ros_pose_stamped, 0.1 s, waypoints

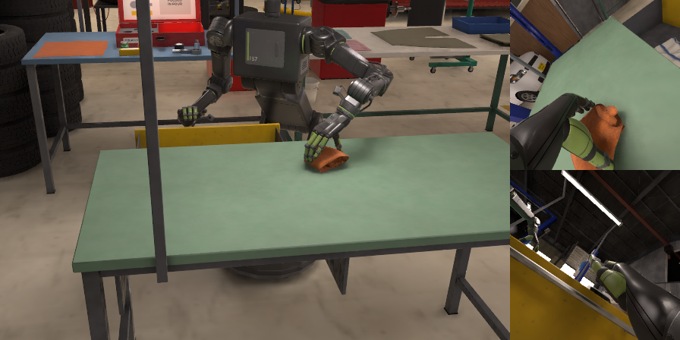R 335 -204 752, 82 48 -30, 26 16 95, 0, tips 65 95 80, 23 80 105, 5 84 111, -13 78 106, -36 112 97. L 574 380 837, -1 0 -100, -70 71 1, 96, tips 15 12 123, 21 -105 125, 4 -106 125, -13 -107 121, -28 -101 104. Base. Camera 2133 746 1529, -84 -32 -43, -36 93 1
right_pose: {position: {x: 0.3352, y: -0.2042, z: 0.7518}, orientation: {x: 0.398, y: 0.703, z: 0.511, w: 0.295}}
right_gripper: {position: 0.0000}
right_thumb: {thumb_x: 0.0646, thumb_y: 0.0954, thumb_z: 0.0800}
right_index: {index_x: 0.0233, index_y: 0.0799, index_z: 0.1050}
right_middle: {middle_x: 0.0050, middle_y: 0.0838, middle_z: 0.1112}
right_ring: {ring_x: -0.0134, ring_y: 0.0784, ring_z: 0.1056}
right_little: {little_x: -0.0356, little_y: 0.1121, little_z: 0.0966}
left_pose: {position: {x: 0.5741, y: 0.3800, z: 0.8366}, orientation: {x: 0.378, y: -0.926, z: -0.001, w: 0.005}}
left_gripper: {position: 0.0960}
left_thumb: {thumb_x: 0.0150, thumb_y: 0.0124, thumb_z: 0.1229}
left_index: {index_x: 0.0211, index_y: -0.1046, index_z: 0.1246}
left_middle: {middle_x: 0.0039, middle_y: -0.1062, middle_z: 0.1253}
left_ring: {ring_x: -0.0128, ring_y: -0.1066, ring_z: 0.1214}
left_little: {little_x: -0.0275, little_y: -0.1012, little_z: 0.1040}
base: {forward: 0.0000, left: 0.0000, turn_left: 0.000}

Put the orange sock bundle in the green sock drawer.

right_pose: {position: {x: 0.3351, y: -0.2043, z: 0.7514}, orientation: {x: 0.398, y: 0.703, z: 0.511, w: 0.295}}
right_thumb: {thumb_x: 0.0646, thumb_y: 0.0953, thumb_z: 0.0800}
right_index: {index_x: 0.0233, index_y: 0.0805, index_z: 0.1048}
right_middle: {middle_x: 0.0050, middle_y: 0.0837, middle_z: 0.1112}
right_ring: {ring_x: -0.0133, ring_y: 0.0787, ring_z: 0.1057}
right_little: {little_x: -0.0363, little_y: 0.1136, little_z: 0.0945}
left_pose: {position: {x: 0.5744, y: 0.3805, z: 0.8153}, orientation: {x: 0.378, y: -0.926, z: -0.002, w: 0.005}}
left_thumb: {thumb_x: 0.0151, thumb_y: 0.0125, thumb_z: 0.1230}
left_index: {index_x: 0.0211, index_y: -0.1059, index_z: 0.1249}
left_middle: {middle_x: 0.0040, middle_y: -0.1064, middle_z: 0.1253}
left_ring: {ring_x: -0.0127, ring_y: -0.1058, ring_z: 0.1213}
left_little: {little_x: -0.0281, little_y: -0.1041, little_z: 0.1021}
base: {forward: -0.0001, left: -0.0001, turn_left: -0.001}
